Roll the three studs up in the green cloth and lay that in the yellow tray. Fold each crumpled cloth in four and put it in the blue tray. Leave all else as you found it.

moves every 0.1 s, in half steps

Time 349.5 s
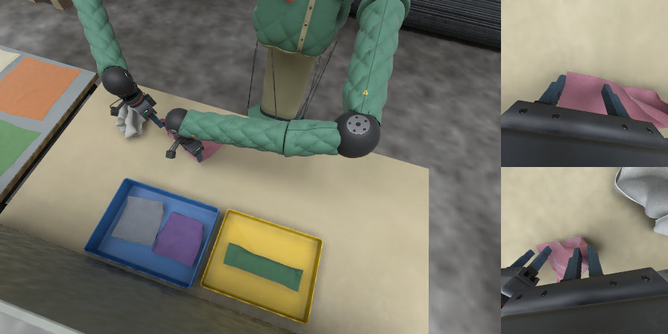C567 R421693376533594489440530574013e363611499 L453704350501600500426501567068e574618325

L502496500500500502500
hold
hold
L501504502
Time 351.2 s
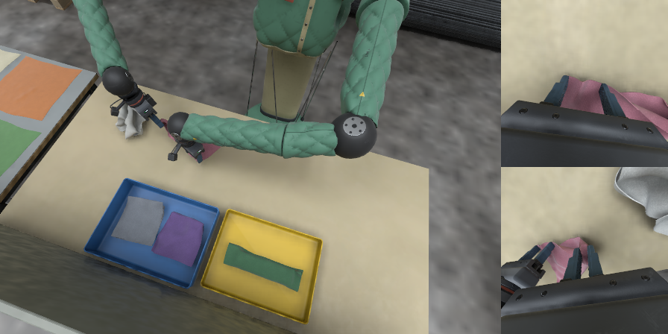C567 R421693376532594489440530574013e363611498 L453709350500600500425500566058e573621326

L501504504500500500496
hold
L501504504500500500494
L499504504
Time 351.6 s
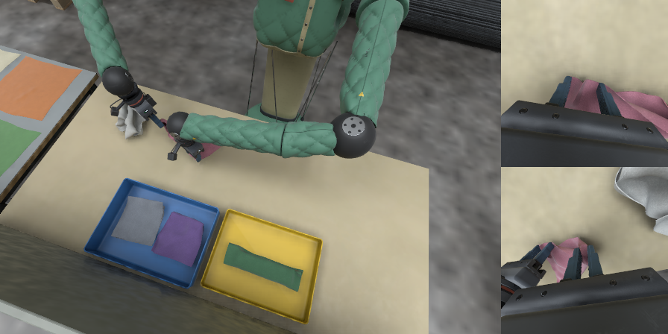C567 R421693376533594489440530574013e363611498 L452709351500600500425500566048e572621326

L500504502500500500496
L501504502
L501504502500500500494
L501504504
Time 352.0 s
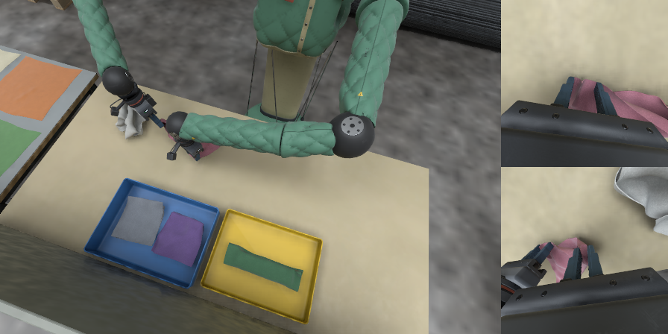C567 R421693376533594489440530574013e363611498 L452709351500600500425500566038e572621326

L501504504500500500496
hold
L501504502500500502497
hold
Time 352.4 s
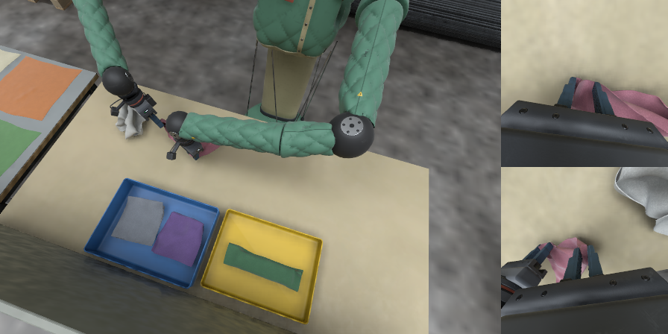C567 R421693376533594489440530574013e363611498 L452709351500600500425500566032e572621326

L501504502
hold
hold
L501504502500500500497
L501504502500500500496
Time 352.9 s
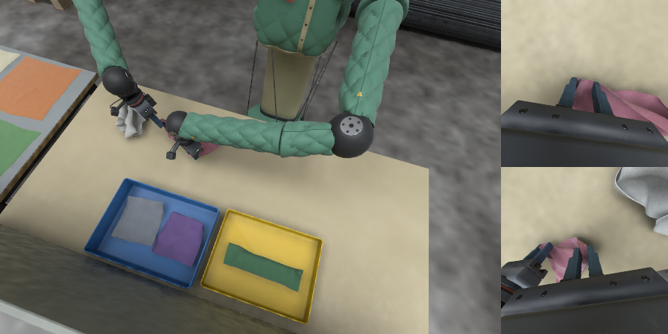C567 R421693376533594489440530574013e363611498 L452709351500600500425500566029e571621326

L501504502500500500492
L501504502
L501504504500500500493
hold
